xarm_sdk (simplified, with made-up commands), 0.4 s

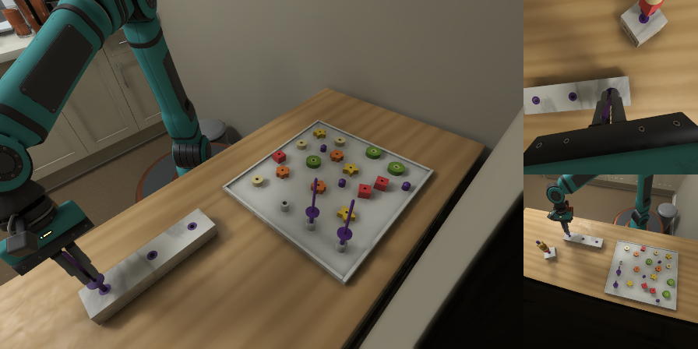R 593 -424 103, 34 7 -94, 19 -98 0, 5. Camera 974 -306 540, -58 42 -70, 63 77 -6
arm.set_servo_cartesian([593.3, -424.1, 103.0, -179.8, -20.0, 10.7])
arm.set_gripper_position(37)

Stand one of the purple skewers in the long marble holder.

arm.set_servo_cartesian([593.6, -424.2, 96.2, -179.9, -20.0, 10.7])
arm.set_gripper_position(2)
